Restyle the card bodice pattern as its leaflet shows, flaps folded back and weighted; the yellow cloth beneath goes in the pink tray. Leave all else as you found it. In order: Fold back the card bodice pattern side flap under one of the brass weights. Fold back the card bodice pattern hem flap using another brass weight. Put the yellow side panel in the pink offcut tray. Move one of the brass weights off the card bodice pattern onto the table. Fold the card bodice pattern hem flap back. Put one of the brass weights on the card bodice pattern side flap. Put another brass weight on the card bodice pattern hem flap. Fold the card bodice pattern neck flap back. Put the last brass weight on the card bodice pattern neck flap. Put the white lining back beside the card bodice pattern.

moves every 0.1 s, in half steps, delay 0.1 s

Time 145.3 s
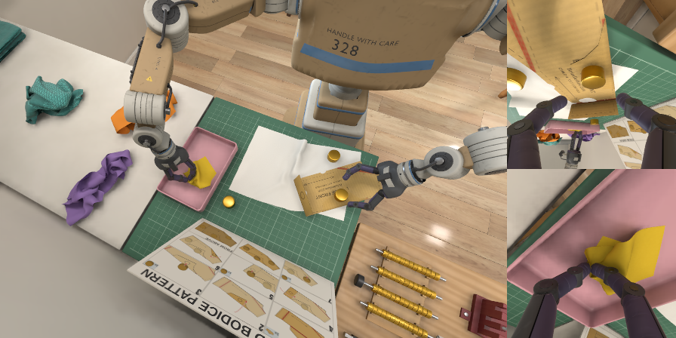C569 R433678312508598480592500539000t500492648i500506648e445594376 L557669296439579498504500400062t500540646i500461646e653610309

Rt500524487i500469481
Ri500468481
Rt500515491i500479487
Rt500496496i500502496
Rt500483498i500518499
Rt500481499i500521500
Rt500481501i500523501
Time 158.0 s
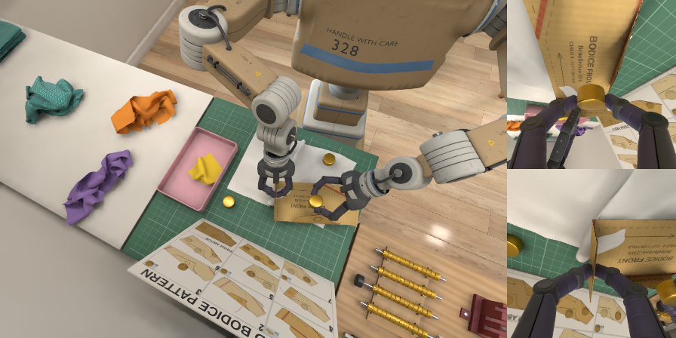C569 R504665294499594466600500496000t500495645i500507646e469586355 L530660290439579493510499401028t500523645i500478646e625603310

L476502590501478502500
L475502589501478502500
L475506589502478499500
L476512583502480499500
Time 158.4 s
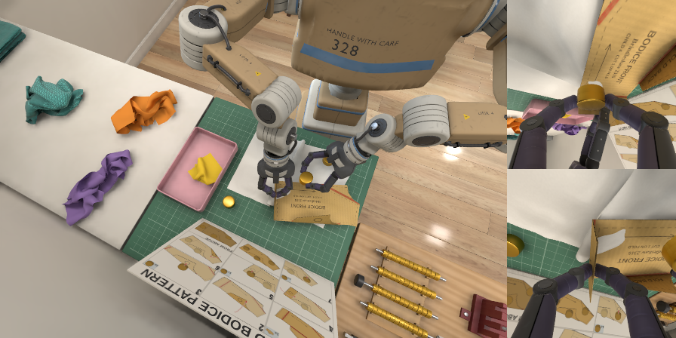C569 R504665294499594466600500496000t500495645i500507646e469586355 L525661308441579484526500404028t500523645i500478646e619606312

L480530564500486500500
L486548543500492500500
R503498501 L493558522
L497558509e496534505
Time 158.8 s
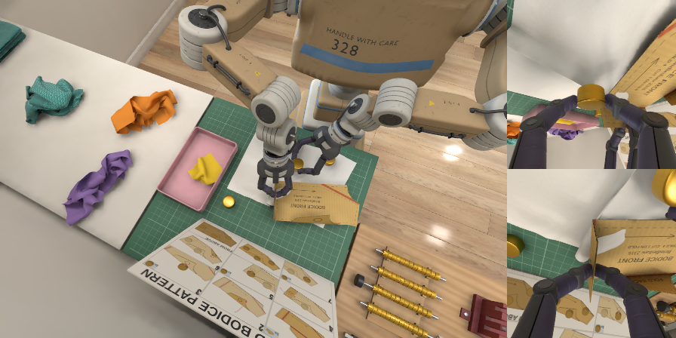C569 R503665294499594466600500496000t500495645i500507646e469586355 L521669317442579480533500406028t500523645i500478646e613610314

L501548504
L502532503
L501516502
hold
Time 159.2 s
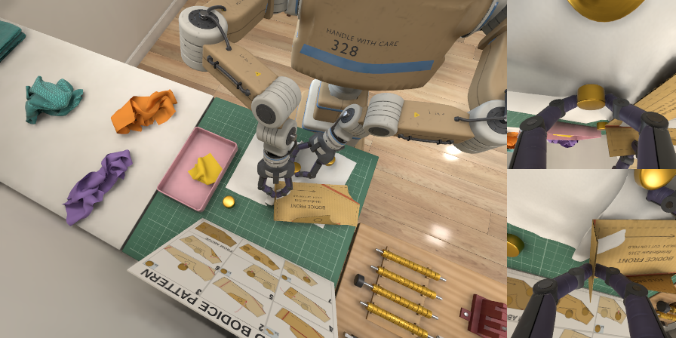C569 R504665294499594466600500496000t500495645i500507646e469587355 L521679318442579480533500406028t500523645i500478646e613617315

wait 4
L503494501
hold
hold
hold
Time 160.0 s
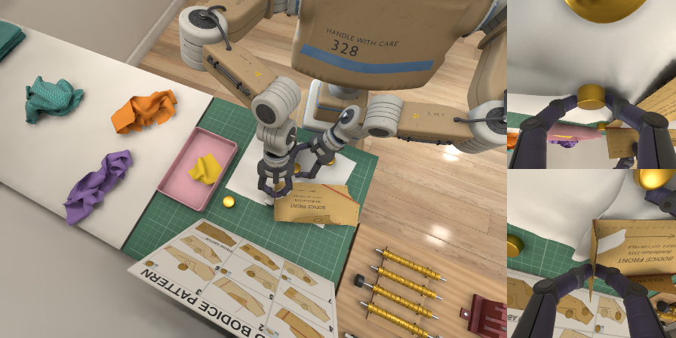C569 R503665294499594466600500496000t500495645i500507646e469587355 L521679318442579480533500406028t500523645i500478646e613617315

Rt500519490i500470481 L504500502
L504502502
L503504501
L503504501
hold
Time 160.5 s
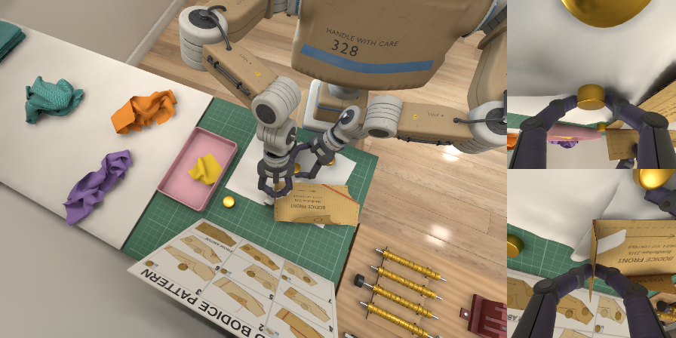C569 R504665294499594466600500496000t500495645i500507646e469587355 L521679318442579480533500406028t500523645i500478646e613617315

hold
hold
R500494500500504500500
R497492499500508500500
R495488496500512500500
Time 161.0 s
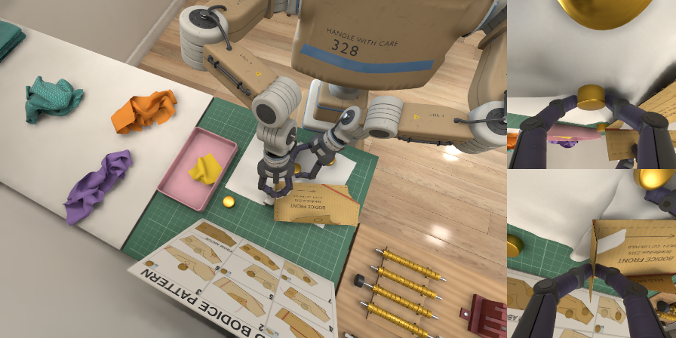C569 R503665293498594466600500494000t500495645i500507646e470586355 L521679318442579480533500406028t500523645i500478646e613617315

R492488496498512501500
R492486496498514501500
R494486494500514500500
R494484494501516502500e518484495
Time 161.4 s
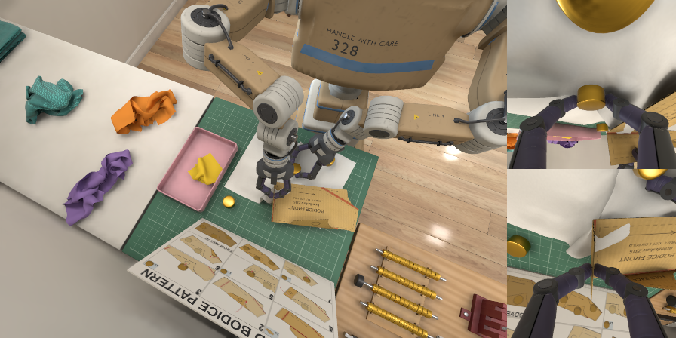C569 R502663292495594466599500485000t500495646i500507646e471586354 L521679318442579480533500406028t500523645i500478646e613617315

R494484494501516502500e519478497
R493484493498514501500e518484495
R496486493498512501500e517488496
R496486493498512501500e517488496
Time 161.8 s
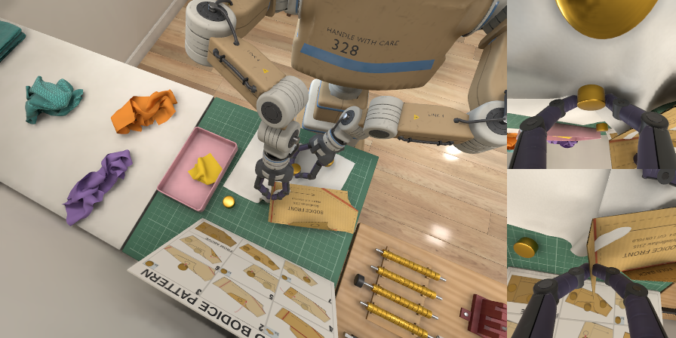C569 R500661291492594467597500476000t500495646i500506646e474582354 L521679317442579479533500406028t500523645i500478646e613617315

R497488495500510500500e515488497
hold
hold
hold
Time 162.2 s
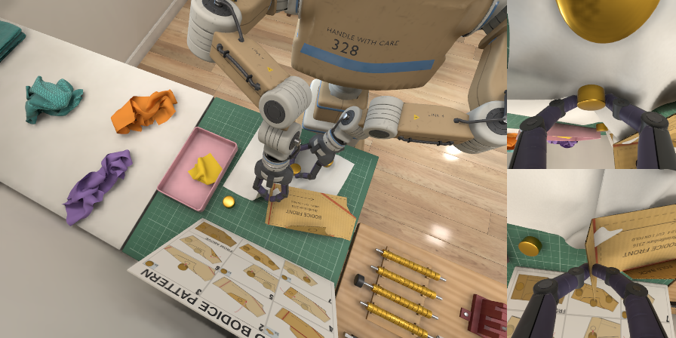C569 R499660290490594468595500470000t500495646i500506646e476580354 L521679317442579480533500406028t500523645i500478646e613617315

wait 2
L501504504
R500496500
R497496495498502501500 L502504503
R494496492498504501500
R493496490500506500500t500520488i500471482
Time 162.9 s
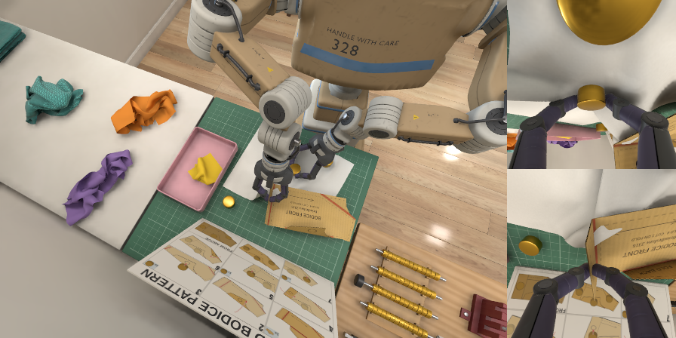C569 R499659289489594468595500469000t500495646i500506646e476580354 L521679317442579479533500406028t500523645i500478646e613617315

R493494490500506500500
R492494488
R492494488498504501500
R493496490500504500500
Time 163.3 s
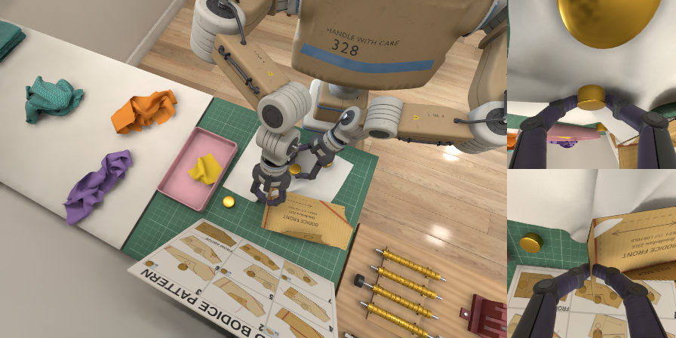C569 R497659286488594468594500466000t500495646i500506646e478581353 L521679317442579479533500406028t500523645i500478646e613617315

R496496493500504500500
R497496495
hold
R500496500
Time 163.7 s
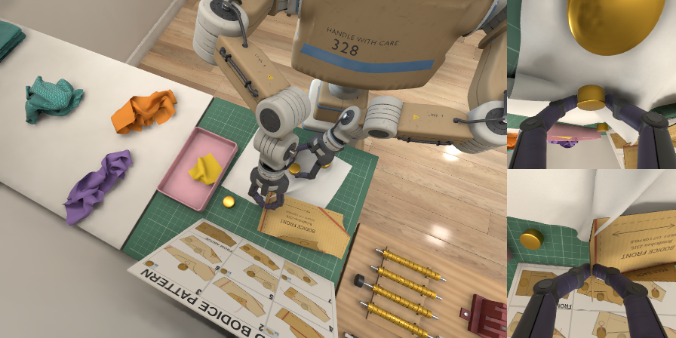C569 R496659285488594468593500464000t500495646i500506646e479581352 L521679318442579480533500406028t500523645i500478646e613617315

hold
R501496502500502500500
hold
hold
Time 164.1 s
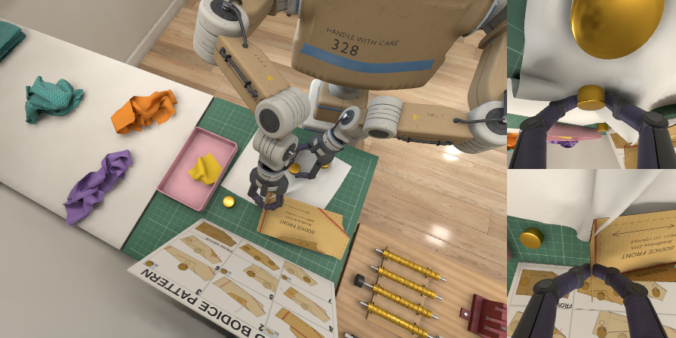C569 R496659284488594468593500463000t500495646i500506646e479581352 L521679318442579480533500406028t500522645i500478646e613617315

hold
hold
hold
hold
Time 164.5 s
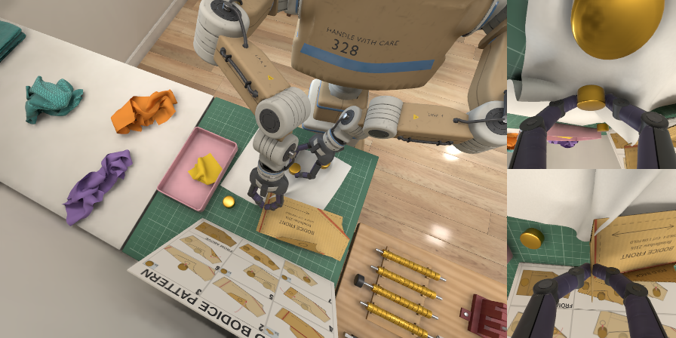C569 R496659284488594468593500463000t500495646i500506646e479581352 L521679318442579480533500406028t500522645i500478646e613617315

hold
hold
hold
hold
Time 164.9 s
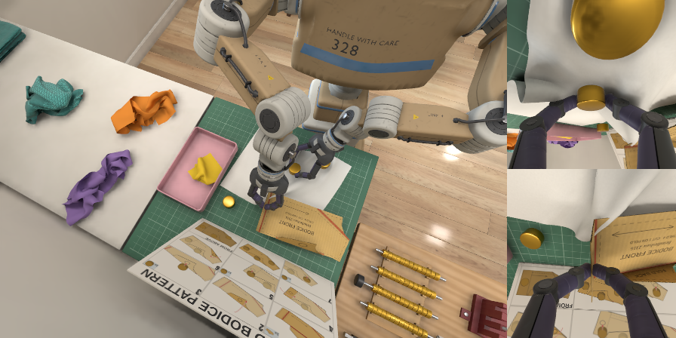C569 R496659284488594468593500463000t500495646i500506646e479581352 L521679318442579480533500406028t500522645i500478646e613617315

L503504501
hold
hold
hold
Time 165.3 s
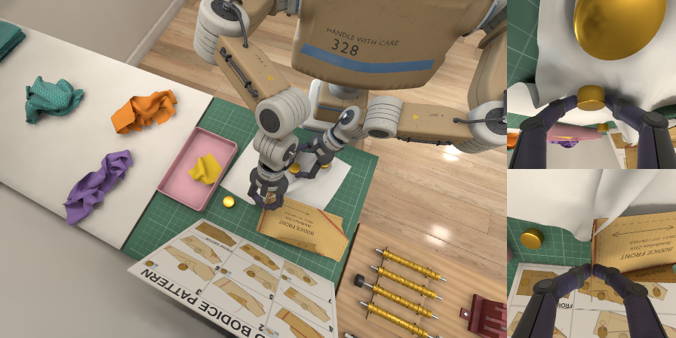C569 R496659284488594468593500463000t500495646i500506646e479581352 L521679318442579480533500406028t500522645i500478646e613617315

hold
hold
hold
hold
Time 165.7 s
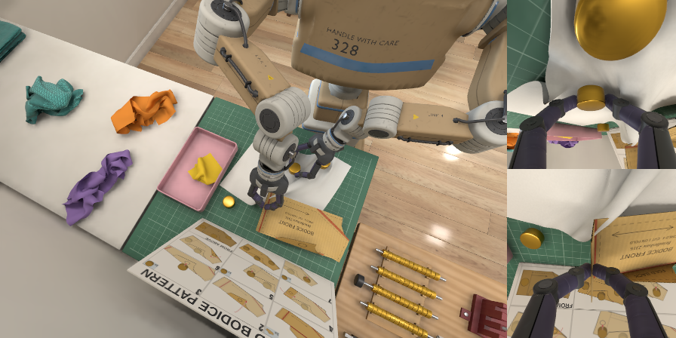C569 R496659284488594468593500463000t500495646i500506646e479581352 L521679318442579480533500406028t500522645i500478646e613617315

hold
hold
hold
hold
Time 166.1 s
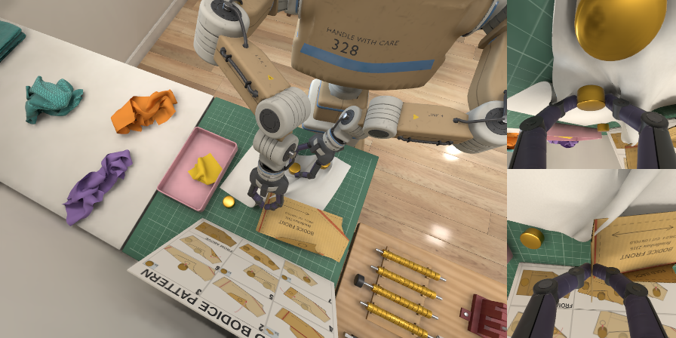C569 R496659284488594468593500463000t500495646i500506646e479581352 L521679318442579480533500406028t500522645i500478646e613617315

Ri500472483
hold
hold
hold
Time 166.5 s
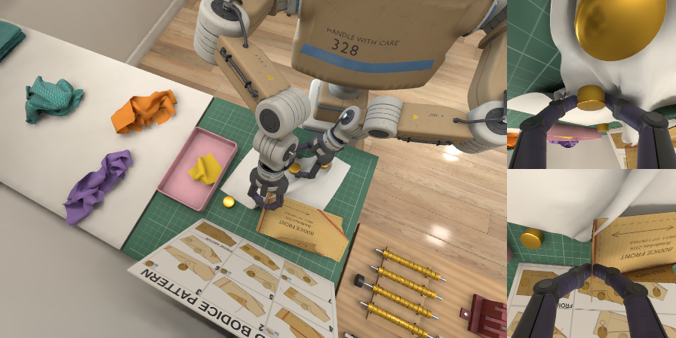C569 R496659284488594468593500463000t500495646i500506646e479581352 L521679318442579480533500406028t500522645i500478646e613617315

hold
hold
hold
hold
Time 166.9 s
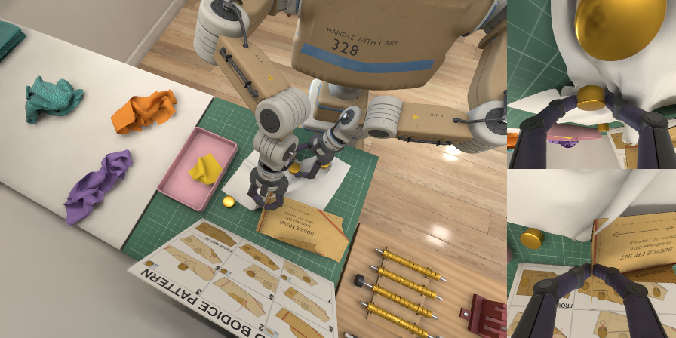C569 R496659284488594468593500463000t500495646i500506646e479581352 L521679318442579480533500406028t500522645i500477646e613617315

hold
hold
hold
hold
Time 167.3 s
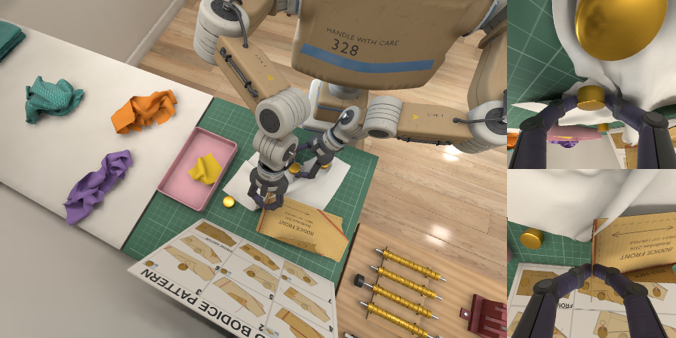C569 R496659284488594468593500463000t500495646i500506646e479581352 L521679318442579480533500406028t500522645i500477646e613617315

hold
hold
hold
hold
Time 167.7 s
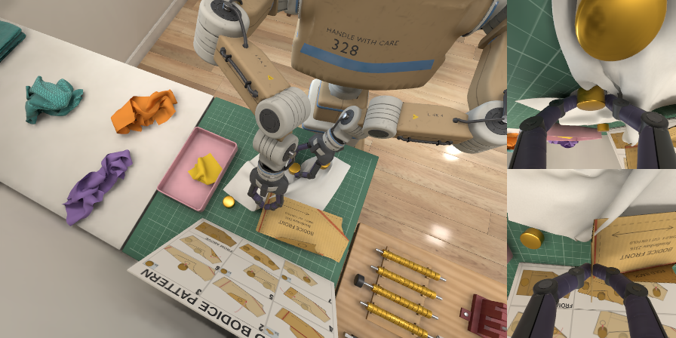C569 R496659284488594468593500463000t500495645i500506646e479581352 L521679318442579480533500406028t500522645i500477646e613617315

hold
hold
hold
hold
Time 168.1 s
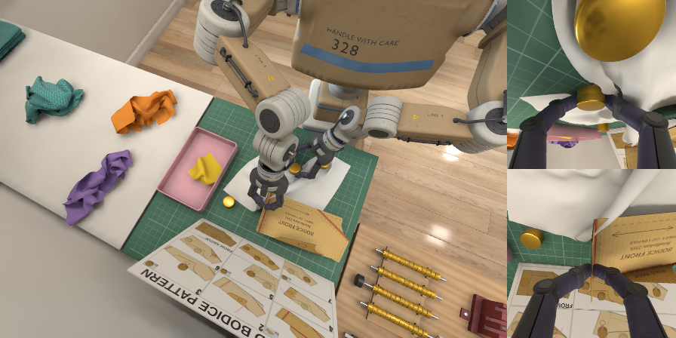C569 R496659284488594468593500463000t500495645i500507646e479581352 L521680318442579480533500406028t500522645i500477646e613617315

hold
hold
hold
hold
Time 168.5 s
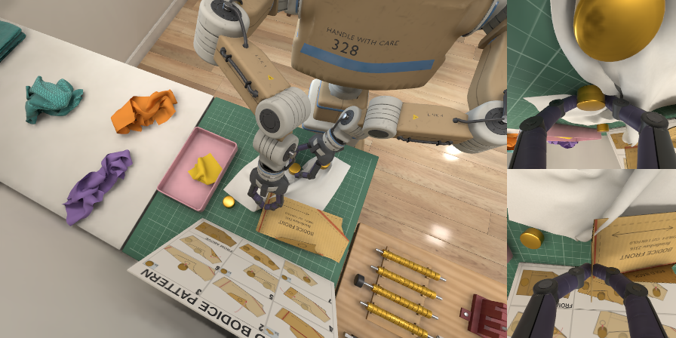C569 R496659284488594468593500463000t500495645i500507646e479581352 L521680318442579480533500406028t500522645i500477646e613617315

hold
hold
hold
hold
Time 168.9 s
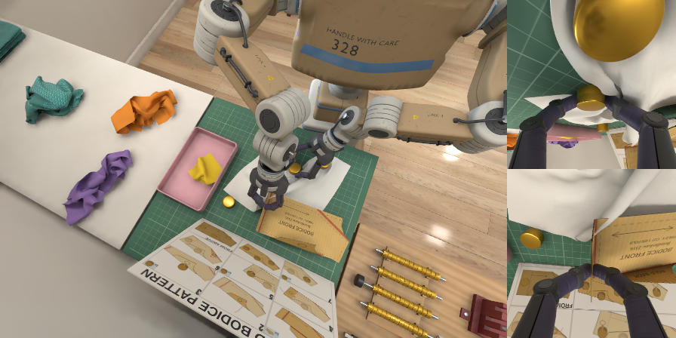C569 R496659284488594468593500463000t500495645i500507646e479581352 L521680318442579480533500406028t500522645i500477646e613617315

hold
hold
hold
hold
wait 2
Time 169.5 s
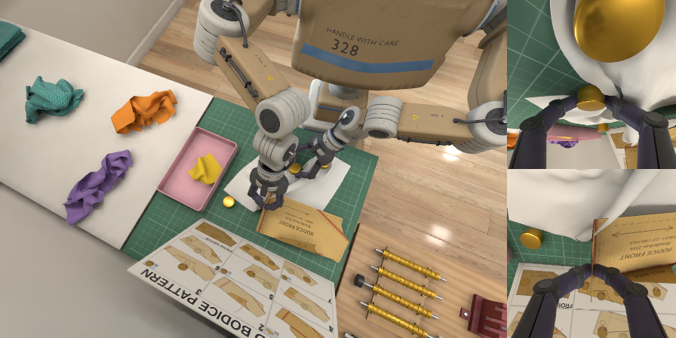C569 R496659284488594468593500463000t500495645i500507646e479581352 L521680318442579480533500406028t500522645i500477646e613617315

hold
hold
hold
L503478501
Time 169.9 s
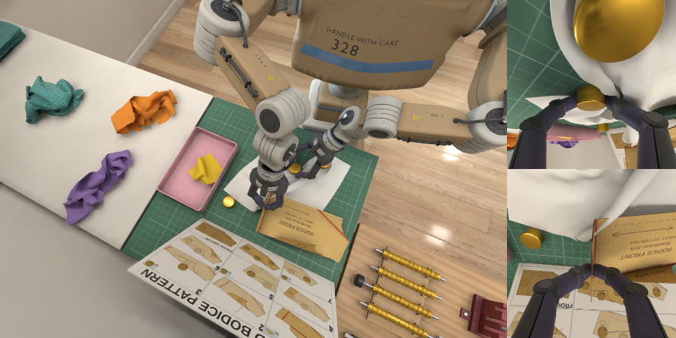C569 R496659284488594468593500463000t500495645i500507646e479581352 L521680318442579480533500406028t500522645i500477646e613617315

L503454501
L501440502
L501448504
L502468503
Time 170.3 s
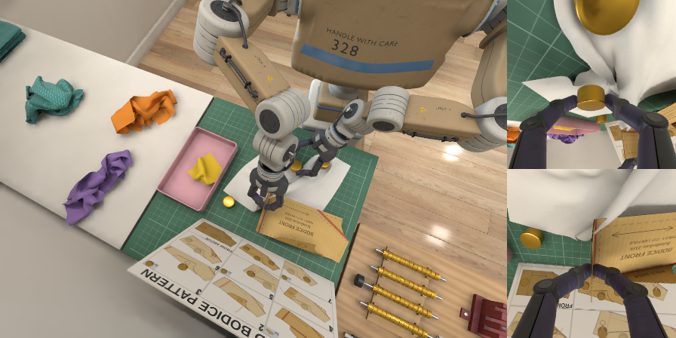C569 R496659284488594468593500463000t500495645i500507646e479581352 L521670318442579480533500406028t500522645i500478646e612612315

hold
hold
hold
L525492490500502500500
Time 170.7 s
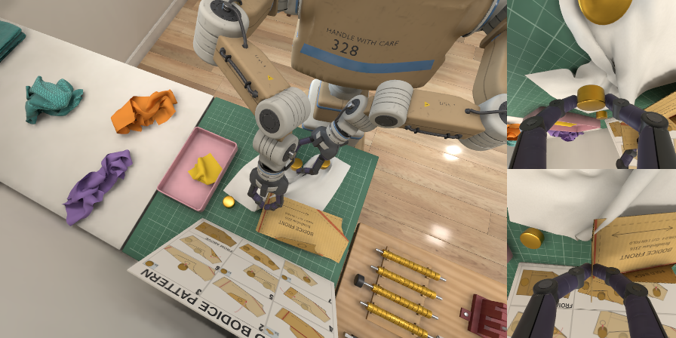C569 R496659284488594468593500463000t500495645i500507646e479581352 L521669318442579480533500406028t500522645i500478646e612611315

L553490479500506500500
L578488469498508501500
L589490464500510500500
L590494459500510500500
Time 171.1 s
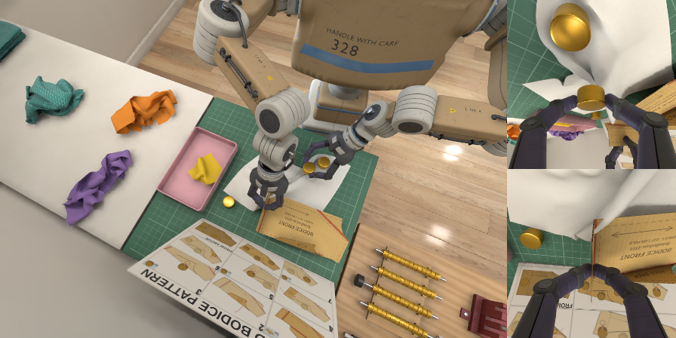C569 R496659284488594468593500463000t500495645i500507646e479581352 L532668313441579482529499404028t500522645i500478646e622611311

L594498454500510500500
Rt500521488i500473484 L590504451500510500500e604504497
L586508449502512499500
L584510449502512499500
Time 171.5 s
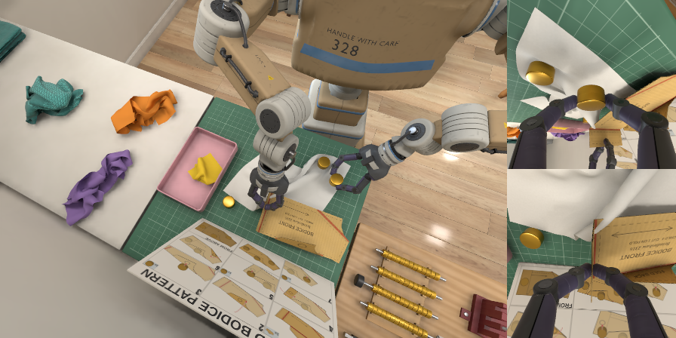C569 R496659284488594468593500463000t500495645i500507646e479581352 L551668303440579486522499402028t500522645i500478646e644612309

L579516452500510500500
L558530464
L531544482
L510538493
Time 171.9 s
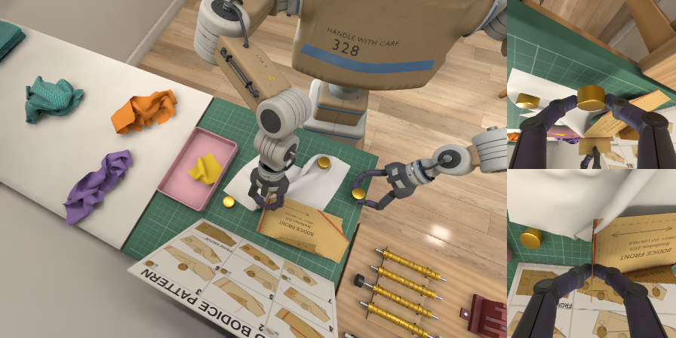C569 R496659284488594468593500463000t500495645i500507646e479581352 L565675294439579490516500401028t500522645i500478646e661616312

L504526499
L501510502
hold
hold
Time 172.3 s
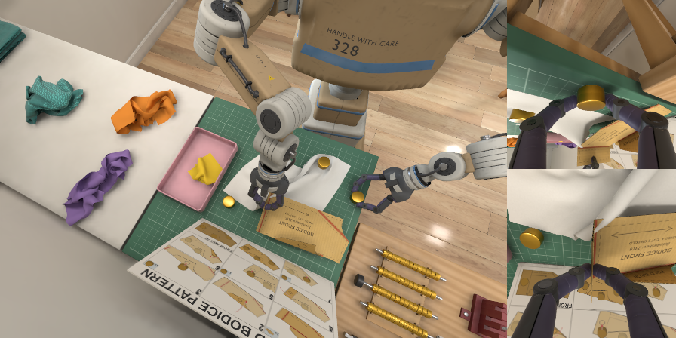C569 R496659284488594468593500463000t500495645i500507646e479581352 L566679293439579490516500401028t500522645i500478646e661618312

hold
hold
hold
L498496504
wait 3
Lt500489497i500516495
Lt500501500i500501500
Lt500502500i500498500
Lt500504500i500496500
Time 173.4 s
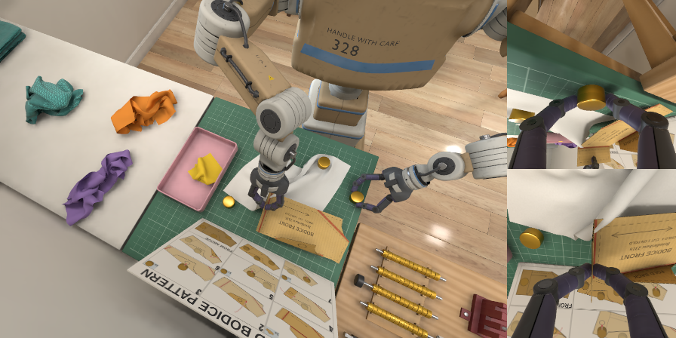C569 R496659284488594468593500463000t500495645i500507646e479581352 L565679293439579490516500401032t500525646i500476646e661618312

Lt500509500i500490500
Lt500513500i500486500
Lt500510500i500490500
Lt500505500i500495500
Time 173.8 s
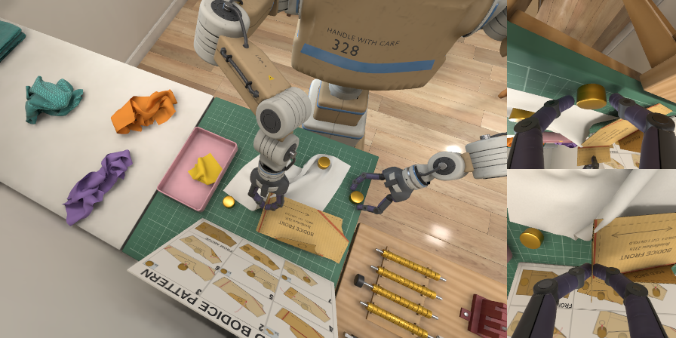C569 R496659284488594468593500463000t500495645i500507646e479581352 L565679293439579490516500401053t500535646i500466647e661618312

hold
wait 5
L501488502
L507468503500498500500
L498448508500496500500
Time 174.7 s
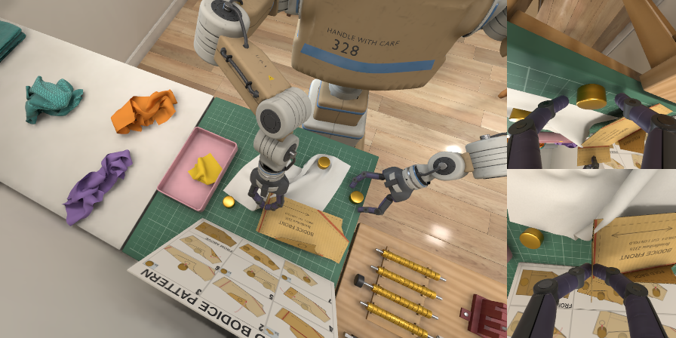C569 R496659284488594468593500463000t500495645i500507646e479581352 L566678293439579490516500401058t500538646i500463646e662617312

L480436516500492500500
L449440525498488501500
L419454530499486503500e423472482
L402474534501488502500
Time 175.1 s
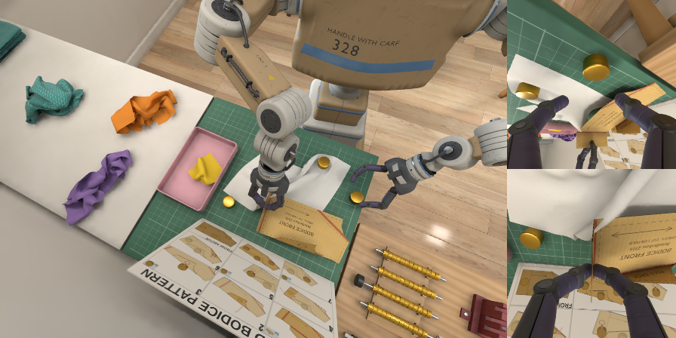C569 R496659284487594468593500463000t500495645i500507646e479581352 L559666297439578485523499403058t500538646i500463646e653611309

L394486533498488501500
L393496531498486501500
L395506527499486503500
L405512523499488503500
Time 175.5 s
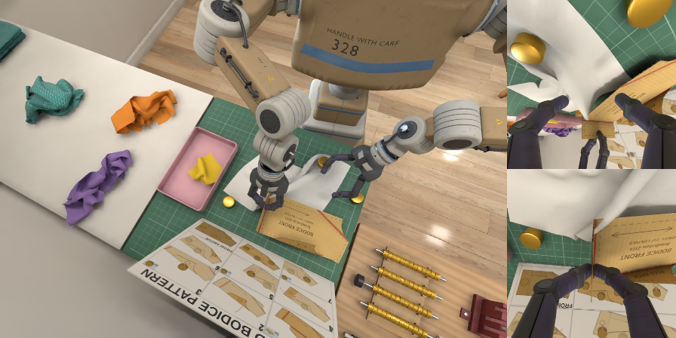C569 R496659284488594468593500463000t500495645i500507646e479581352 L537664302440578480532500405058t500538646i500463647e629609309

L427512517497490502500
L456506513498492501500
L481502508
hold
